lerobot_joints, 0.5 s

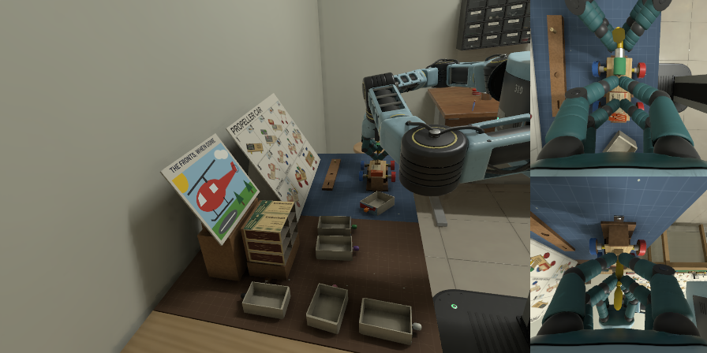R joints 77 71 -79 116 -53 60 29, 414 -128 87, -4 76 -64, -100 -6 0, 1, tips 19 -10 130, 19 8 129, -19 10 130, -19 -9 130. L joints 84 26 -75 107 -88 79 -100, 413 -46 99, 0 -42 -91, -100 0 0, 0, tips 18 7 130, 19 -7 130, -19 -4 131, -19 9 131. Torso joints 565. Base. Camera 407 847 450, 35 -84 -41, -94 -32 -14
{"right_j1.pos": 76.8, "right_j2.pos": 71.3, "right_j3.pos": -79.3, "right_j4.pos": 115.7, "right_j5.pos": -52.8, "right_j6.pos": 60.2, "right_j7.pos": 28.9, "right_grip.pos": 1, "right_thumb_x.pos": 18.5, "right_thumb_y.pos": -9.5, "right_thumb_z.pos": 129.8, "right_index_x.pos": 18.6, "right_index_y.pos": 7.6, "right_index_z.pos": 129.1, "right_middle_x.pos": -18.6, "right_middle_y.pos": 10.3, "right_middle_z.pos": 130.0, "right_ring_x.pos": -18.6, "right_ring_y.pos": -9.5, "right_ring_z.pos": 129.9, "left_j1.pos": 83.8, "left_j2.pos": 26.4, "left_j3.pos": -75.3, "left_j4.pos": 106.7, "left_j5.pos": -87.8, "left_j6.pos": 78.6, "left_j7.pos": -100.4, "left_grip.pos": 0, "left_thumb_x.pos": 18.1, "left_thumb_y.pos": 6.6, "left_thumb_z.pos": 130.4, "left_index_x.pos": 18.6, "left_index_y.pos": -6.7, "left_index_z.pos": 130.4, "left_middle_x.pos": -18.6, "left_middle_y.pos": -4.4, "left_middle_z.pos": 130.5, "left_ring_x.pos": -18.6, "left_ring_y.pos": 8.7, "left_ring_z.pos": 130.6, "t1.pos": 564.8, "forward.pos": 0.0, "left.pos": 0.0, "turn_left.pos": 0.0}

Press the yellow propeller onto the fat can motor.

{"right_j1.pos": 76.9, "right_j2.pos": 70.5, "right_j3.pos": -79.4, "right_j4.pos": 115.9, "right_j5.pos": -53.4, "right_j6.pos": 59.6, "right_j7.pos": 29.7, "right_grip.pos": 2, "right_thumb_x.pos": 18.5, "right_thumb_y.pos": -10.4, "right_thumb_z.pos": 130.2, "right_index_x.pos": 18.6, "right_index_y.pos": 9.0, "right_index_z.pos": 129.6, "right_middle_x.pos": -18.6, "right_middle_y.pos": 8.7, "right_middle_z.pos": 129.0, "right_ring_x.pos": -18.6, "right_ring_y.pos": -8.6, "right_ring_z.pos": 129.4, "left_j1.pos": 83.8, "left_j2.pos": 26.4, "left_j3.pos": -75.3, "left_j4.pos": 106.7, "left_j5.pos": -87.8, "left_j6.pos": 78.6, "left_j7.pos": -100.4, "left_grip.pos": 0, "left_thumb_x.pos": 18.1, "left_thumb_y.pos": 5.1, "left_thumb_z.pos": 129.0, "left_index_x.pos": 18.6, "left_index_y.pos": -2.7, "left_index_z.pos": 129.1, "left_middle_x.pos": -18.6, "left_middle_y.pos": -1.2, "left_middle_z.pos": 129.1, "left_ring_x.pos": -18.6, "left_ring_y.pos": 5.4, "left_ring_z.pos": 128.5, "t1.pos": 564.8, "forward.pos": 0.0, "left.pos": 0.0, "turn_left.pos": 0.0}
